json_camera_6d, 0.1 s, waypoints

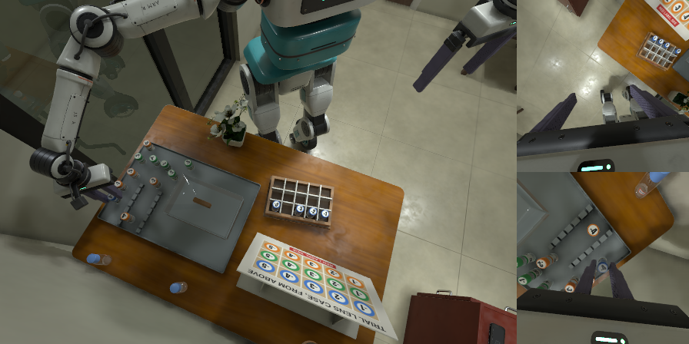R -456 76 828, 0 37 93, -95 30 -12, 32. L 421 -217 598, -1 37 93, -93 35 -15, 128. Base. Camera 852, 1 -37 -93
{"right": {"position": [-0.456, 0.076, 0.828], "rotation": [0.322, 0.879, -0.352, -0.947, 0.297, -0.123], "gripper": 0.032}, "left": {"position": [0.421, -0.217, 0.598], "rotation": [0.377, 0.862, -0.340, -0.926, 0.347, -0.146], "gripper": 0.128}, "base": [0.000, 0.000, 0.000]}

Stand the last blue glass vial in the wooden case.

{"right": {"position": [-0.456, 0.076, 0.828], "rotation": [0.329, 0.878, -0.348, -0.944, 0.304, -0.126], "gripper": 0.010}, "left": {"position": [0.421, -0.216, 0.598], "rotation": [0.377, 0.862, -0.340, -0.926, 0.347, -0.146], "gripper": 0.128}, "base": [-0.001, 0.000, 0.000]}
